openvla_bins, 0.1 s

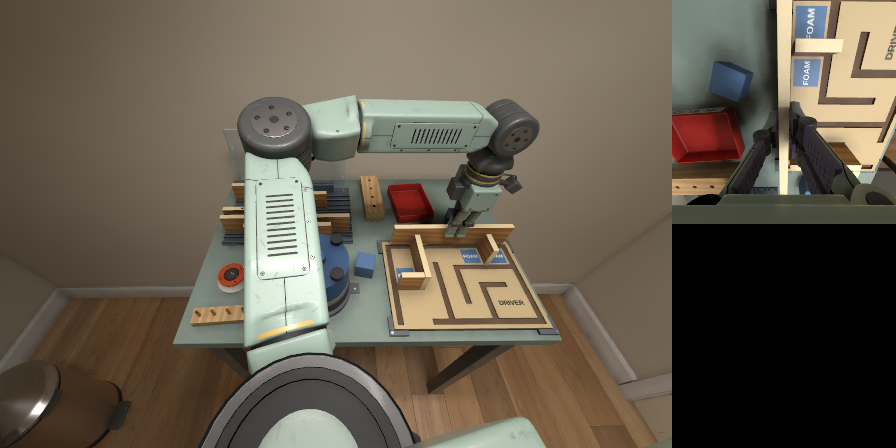R 274 8 610, 0 66 75, 1 75 -66, 11. Base. Head -14 49. Camera 543, 0 -66 -75

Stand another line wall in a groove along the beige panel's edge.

128 131 130 128 128 128 0 128 128 128 128 128
